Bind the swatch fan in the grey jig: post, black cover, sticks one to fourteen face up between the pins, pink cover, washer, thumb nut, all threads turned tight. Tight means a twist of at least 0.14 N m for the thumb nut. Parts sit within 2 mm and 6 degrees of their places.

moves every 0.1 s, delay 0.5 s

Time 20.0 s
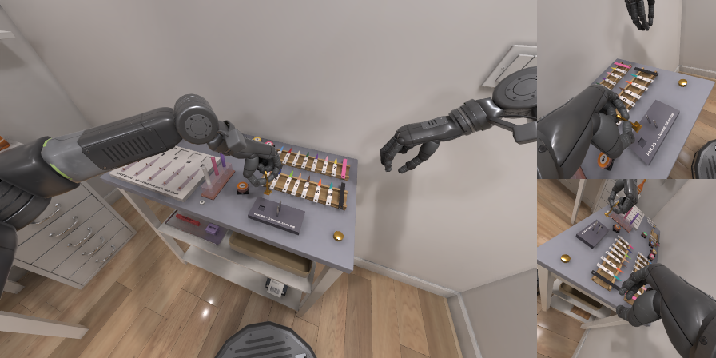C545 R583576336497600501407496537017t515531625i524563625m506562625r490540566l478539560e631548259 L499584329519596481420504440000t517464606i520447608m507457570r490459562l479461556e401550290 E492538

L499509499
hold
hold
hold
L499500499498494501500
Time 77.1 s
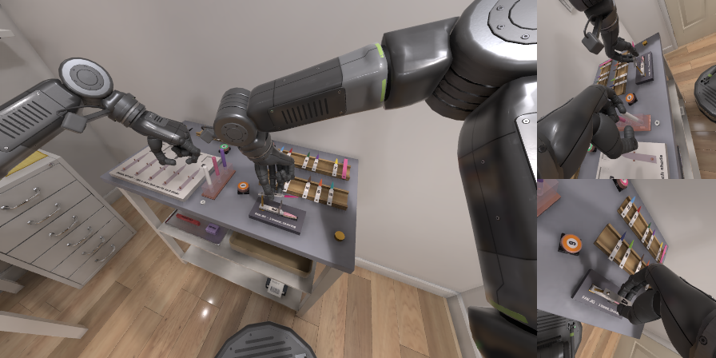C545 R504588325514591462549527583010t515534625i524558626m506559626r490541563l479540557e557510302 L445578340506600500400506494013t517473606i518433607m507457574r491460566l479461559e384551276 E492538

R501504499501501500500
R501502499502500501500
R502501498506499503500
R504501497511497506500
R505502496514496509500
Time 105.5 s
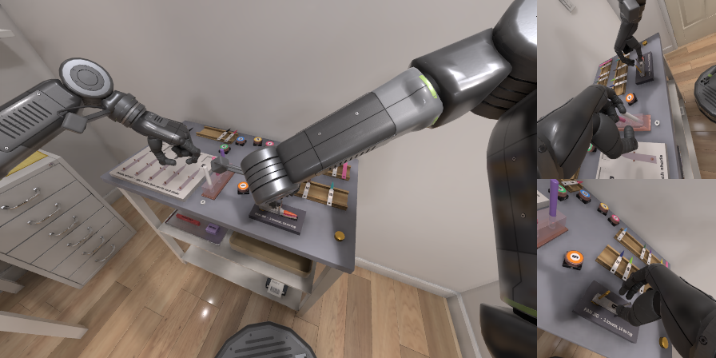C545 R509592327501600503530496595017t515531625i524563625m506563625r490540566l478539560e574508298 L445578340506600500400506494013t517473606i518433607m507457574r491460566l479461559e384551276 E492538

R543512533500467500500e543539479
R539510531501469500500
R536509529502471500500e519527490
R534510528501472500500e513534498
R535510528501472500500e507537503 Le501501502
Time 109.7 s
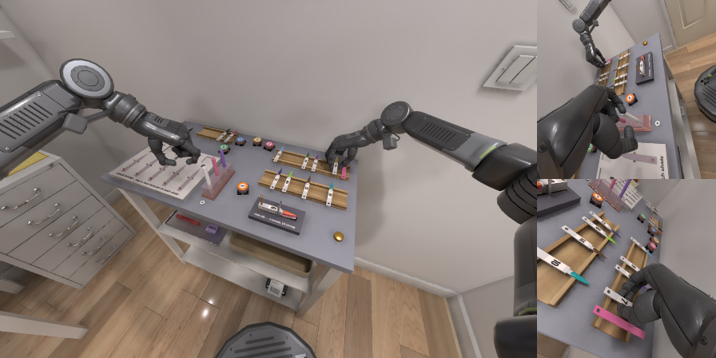C545 R562602371497600501407496537011t515534624i523560626m506560626r490541563l479539557e611551291 L445578340505600500400505494013t517473606i518433607m507457574r491460566l479461559e384551276 E492538

R460480467501532491500
R459492467499533491500e482469509
R460497468499533492500e471466516
R460500468498533492500e462468522
R460499468497533492500e454469525
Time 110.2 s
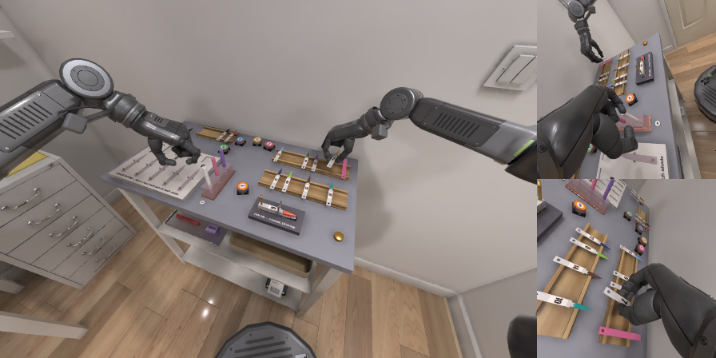C545 R551588362507600503423503564011t515534624i523560626m506560626r490541563l479539557e615540285 L445578340505600500400505494013t517473606i518433607m507457574r491460566l479461559e384551276 E492538

R460500468496533492500e446472527
R461499469495533492500e440473525
R461500468494533493500e437478522
R462500469494532494500
R462500469493531495500
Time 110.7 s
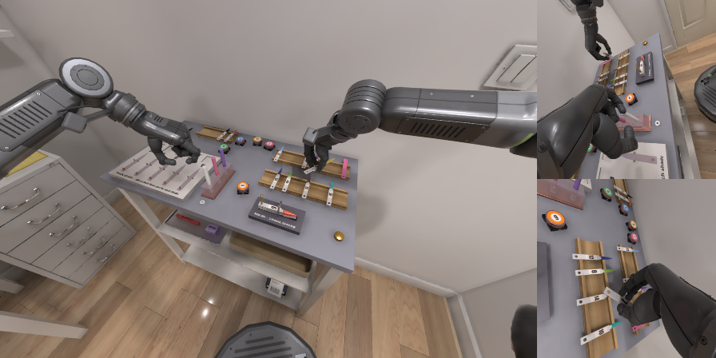C545 R535586348519598495461512591011t515534624i523560626m506560625r490541563l479539557e607527289 L445577340505600500400505494013t517473606i518433607m507457574r491460566l479461559e384551276 E492538

R465500470493530496500
R473500476494524497500
R481499483495517498500
R491499491497509499500
hold
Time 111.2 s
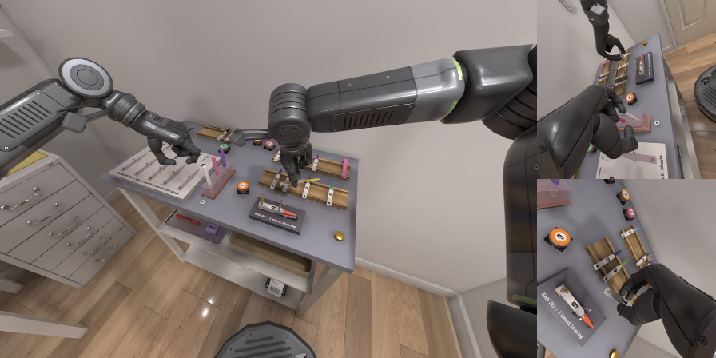C545 R517586333523594475514522597011t515534624i523560626m506560625r490541563l479539557e580516300 L445578339505600500400506494013t517473606i518433607m507457574r491460566l479461559e384551276 E492538

hold
R501499499
hold
hold
hold
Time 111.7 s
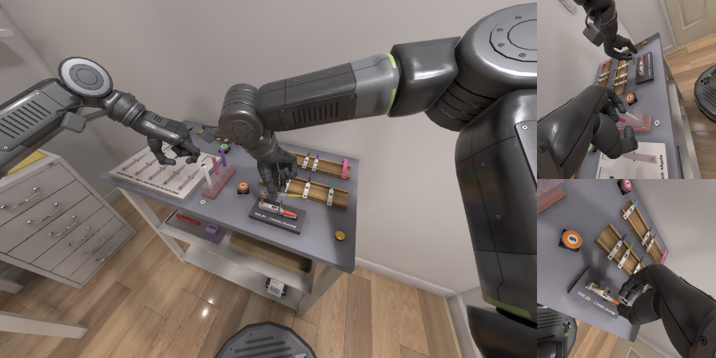C545 R506586324517591462543528586011t515534624i523560626m506560625r490541563l479539557e562515304 L445577339506600500400506494013t517473606i518433607m507457574r491460566l479461559e384551276 E492538

R502500500
R503500500
hold
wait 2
R497499499500501500500
R494500499501502499500
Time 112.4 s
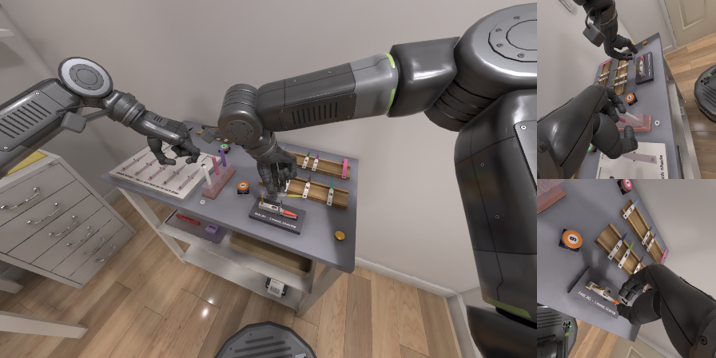C545 R506586324517591462543528586011t515534624i523560626m506560625r490541563l479539557e562515304 L445577339506600500400506494013t517473606i518433607m507457574r491460566l479461559e384551276 E492538

R494502499501502499500
R497503499
R499503500
R501503500
R501504500500501500500
R501504499
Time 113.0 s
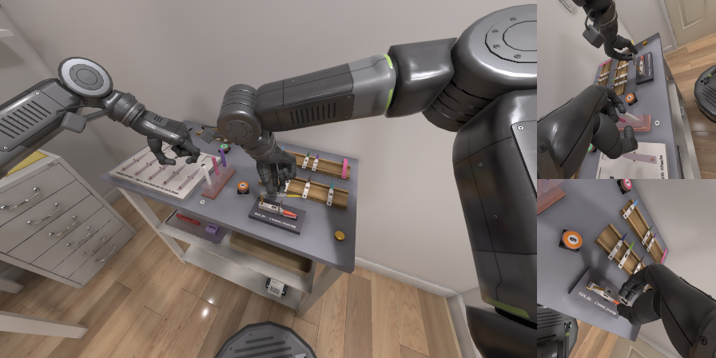C545 R505587324517591462544528585011t515534624i523560626m506560625r490541563l479539557e561515305 L445577339506600500400506494013t517473606i518433607m507457574r491460566l479461559e384551276 E492538

R500504500500502501500e497500500
R500503500500503501500
R500503500
R501503499500502500500
R501503499501500500500
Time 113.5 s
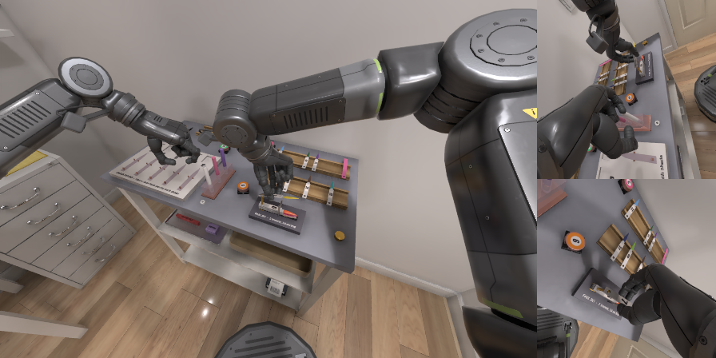C545 R504589324517591462546527585011t515534624i523560626m506560625r490541563l479539557e559516305 L445577339506600500400506494013t517473606i518433607m507457574r491460566l479461559e384551276 E492538

R502501499503499501500
R503501498509498504500
R504502496513497508500
R505504495515497511500
R505504495514497512500
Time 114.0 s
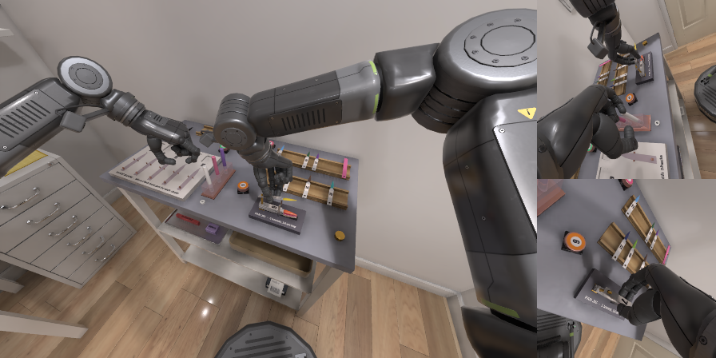C545 R504590324515591461548527583011t515534624i523560626m506560625r490541563l479539557e559516305 L445577339506600500400506494013t517473606i518433607m507457574r491460566l479461559e384551276 E492538

R504504497510497510500
R503503498507497508500
R502502499505497505500
R501502499504497502500
R501501498506497500500
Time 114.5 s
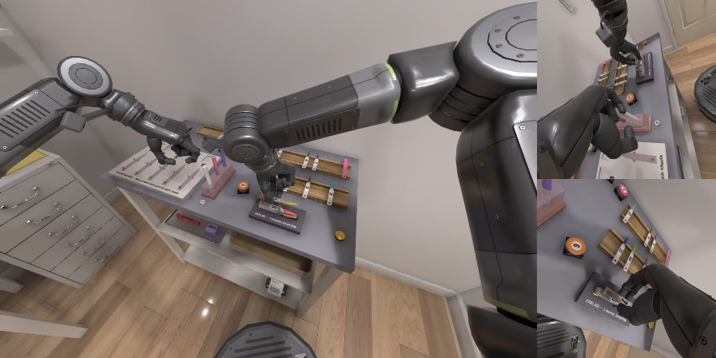C545 R505593324507597477543518589011t515534624i523560626m506560625r490541563l479539557e566514304 L445577339506600500400506494013t517473606i518433607m507457574r491460566l479461559e384551276 E492538

R500502498508498498500
R500502497511499496500
R499505497511501495500
R500511497508501497500e482500503
R501516498e488504504
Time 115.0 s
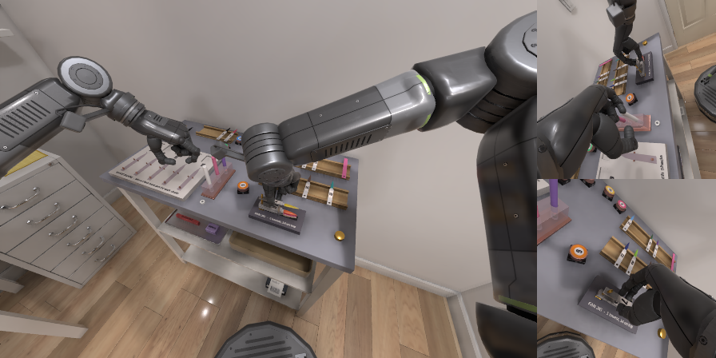C545 R505594324498599488538512592011t515534624i523560626m506560625r490541563l479539557e570515303 L445577339506600500400506494013t517473606i518433607m507457574r491460566l479461559e384551276 E492538

R502513499
hold
hold
hold
Rt500501500m500499500
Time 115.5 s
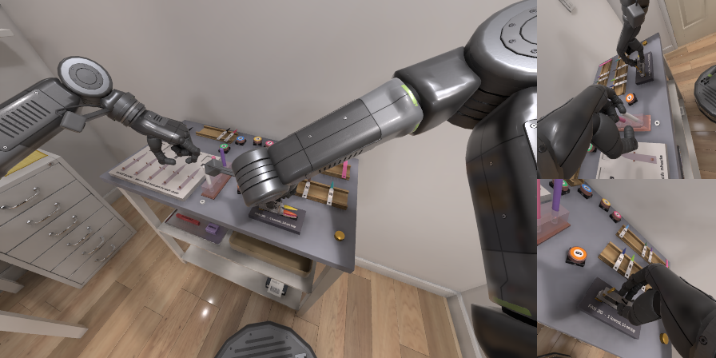C545 R505597324504600502537497593011t515534624i523560626m506560625r490541563l479539557e564514304 L445577339506600500400506494013t517473606i518433607m507457574r491460566l479461559e384551276 E492538

Rm500499500
Rt500499500i500501500m500501500
Rt500499500i500502500
Rt500498500i500502500m500502500
hold
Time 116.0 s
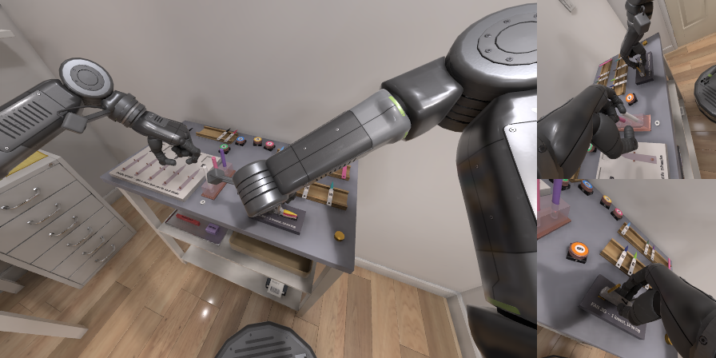C545 R505601324504600503537496593011t515534624i523560626m506560625r490541563l479539557e562515305 L445578340506600500400506494013t517473606i518433607m507457574r491460566l479461559e384551276 E492538

R501498499i500501500r500500501l500500501
R501490500m500501500r500500502l500500502
R502480501500497501500t500499500
R504471505500490501500r500500502
R506470509500483501500l500500501
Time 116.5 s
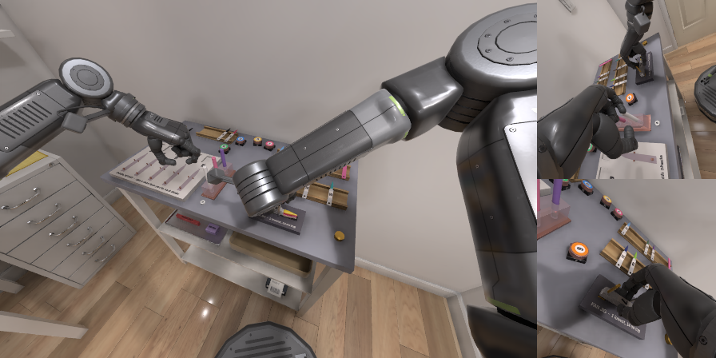C545 R505601324504600503537496593014t515533624i523562626m506561625r490541563l479539557e562515305 L445578340506600500400506494013t517473606i518433607m507457574r491460566l479461559e384551276 E492538

R509477515500475500500
R510486519500470501500e546505489
R511496521500466501500e548513490
R512503521501466501500e546518490
R512509520501466501500e542522491
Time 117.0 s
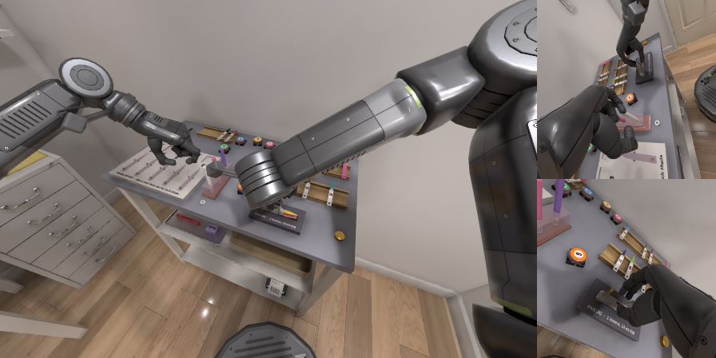C545 R505595325503600503532496595017t515531624i523563626m506563626r490541565l479539559e567512302 L445578340506600500400506494013t517473606i518433607m507457574r491460566l479461559e384551276 E492538

R511512521500466501500e537524492
R511512521500466501500
R511513520500466500500
R511512520500467500500
R510511520500468500500
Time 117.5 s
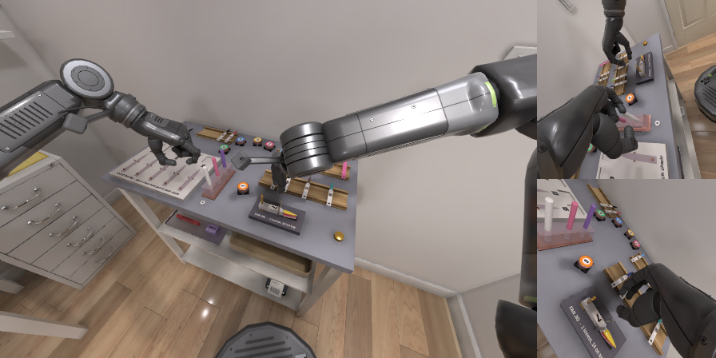C545 R509590334501600503485497599017t515531624i523563626m506563626r490541566l478539559e587515297 L445578340506600500400506494013t517473606i518433607m507457574r491460566l479461559e384551276 E492538

R509511520500469501500e510531505
R509511519501469501500e508538507
R508510516500473501500
R507507511500479500500
R503503506500487500500
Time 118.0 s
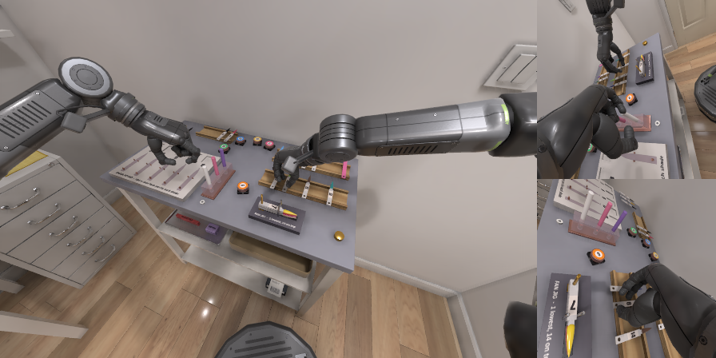C545 R514595343499600503436497577017t515531624i523563626m506563626r490541566l478539559e600525294 L445577339506600500400506494013t517473606i518433607m507457574r491460566l479461559e384551276 E492538

hold
R500499499501498500500
hold
hold
R500504500
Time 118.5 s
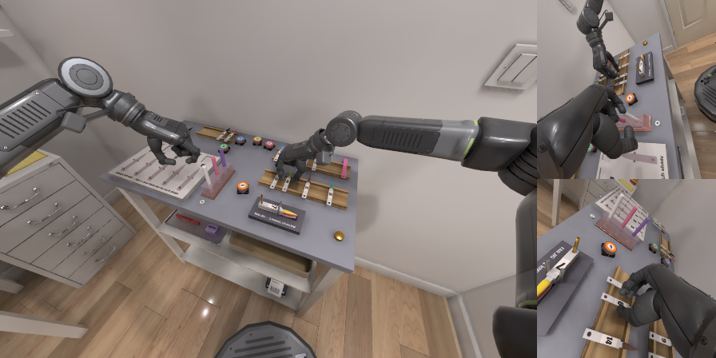C545 R518600352497600501409497542017t515531624i523563626m506563626r490541566l478539559e603539296 L445577339505600500400505494013t517473606i518433607m507457574r491460566l479461559e384551276 E492538

R499509500500499500500
R499513500
R498511500
R499507500
R499504499t500502500i501496500m500497500
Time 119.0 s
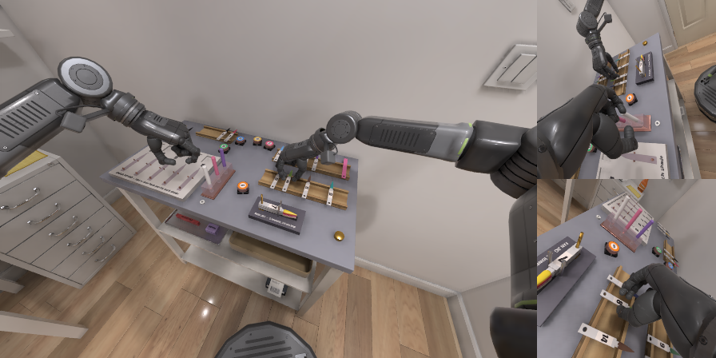C545 R518601352497600501407496537017t515531624i523563626m506563626r490541566l478539559e603541297 L445577339506600500400506494013t517473606i518433607m507457574r491460566l479461559e384551276 E492538

Rt500504500i501494500m500495500
Rt500504500i500494500m500494500
Rt500504500i500493499m500494499
Rt500503499i499497499m500499499
Ri499499499r500500499l501500499
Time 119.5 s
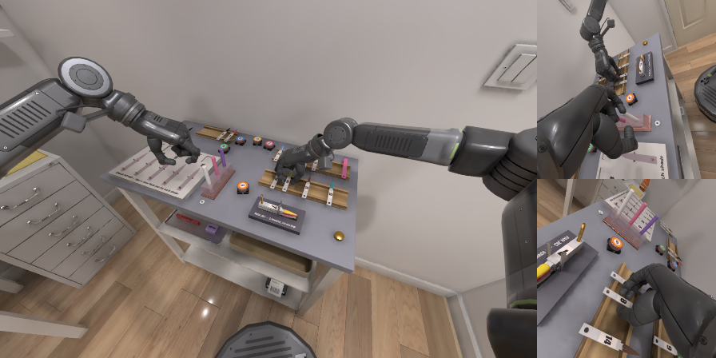C545 R518606353497600501407496536017t515531624i523563626m506563626r490541566l478539559e602543298 L445577339506600500400506494013t517473606i518433607m507457574r491460566l479461559e384551276 E492538

Rr500500498l501500498
R500494499t501503499
R500489499
R500483499
R500482498e499491499
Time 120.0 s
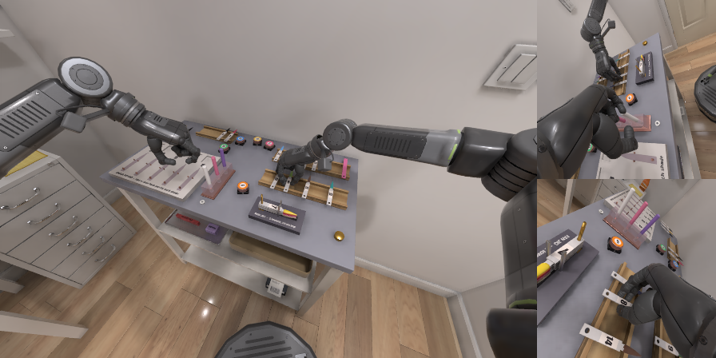C545 R518606353497600501407496536010t515532625i524556626m506558626r490541566l478539559e602543298 L445577339506600500400506494013t517473606i518433607m507457574r491460566l479461559e384551276 E492538

R499483496501505498500r499500499l500501499
R497485492501511497500
R494483487502519495500
R493479483502526493500
R491475480502531491500
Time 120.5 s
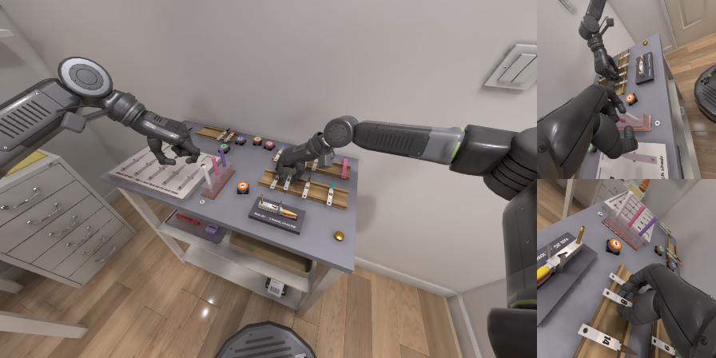C545 R518603353497600501407496536011t515533624i524558626m506559625r491541564l479539558e602542298 L445577339506600500400506494013t517473606i518433607m507457574r491460566l479461559e384551276 E492538

R491475479501533491500e474453496
R490477479500534491500
R491481480499534491500
R491488481497533491500
R491494481497533492500e455474504
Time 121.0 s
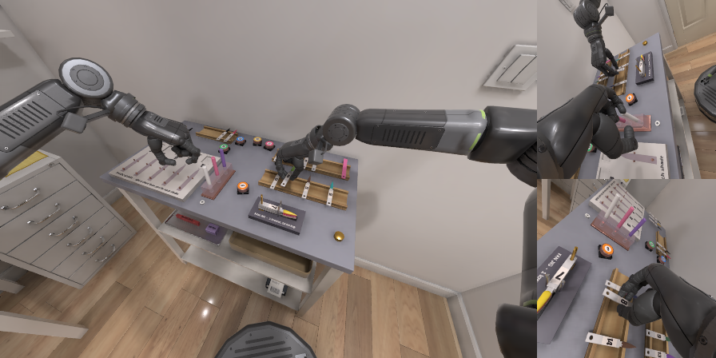C545 R516595348505600503419502559011t515533624i524558626m506559625r490541563l479540557e599527295 L445578339505600500400505494013t517473606i518433607m507457574r491460566l479461559e384551276 E492538

R491498481496533492500e453478504
R492499481495533492500e454483504
R493500481494532493500e457489504
R493500481494531494500
R494500481493531494500
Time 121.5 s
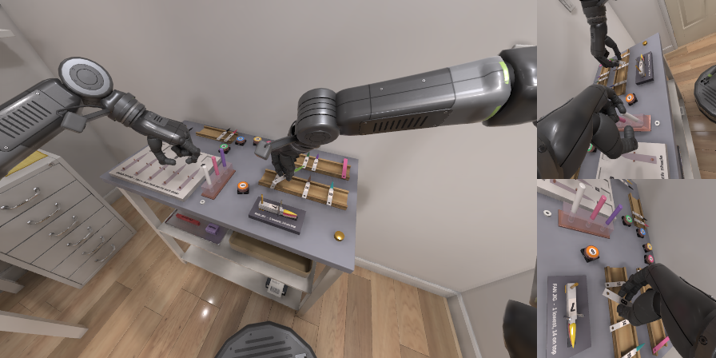C545 R513586340518598497457511589011t515533624i524558626m506559625r490541563l479540557e587512295 L445577339506600500400506494013t517473606i518433607m507457574r491460566l479461559e384551276 E492538

R494501482493530495500e473506508
R495500486494524497500e484511510
R497500490495517498500e491511509
R500499495
R501500497499503500500
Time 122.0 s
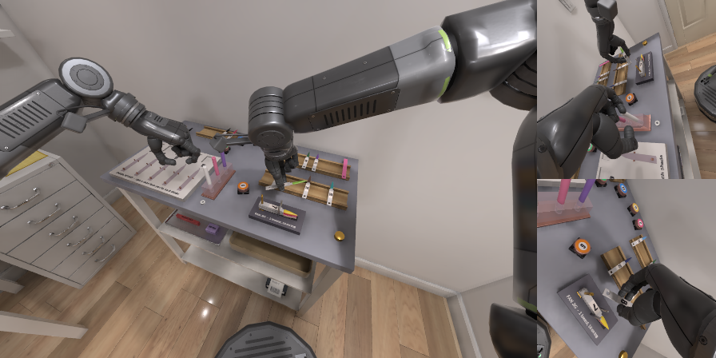C545 R509586331523595478509521597011t515533624i524558626m506559625r490541563l479540557e567504297 L445578340506600500400506494013t517473606i518433607m507457574r491460566l479461559e384551276 E492538

hold
R501499499500500500500
hold
hold
R498500500501504499500
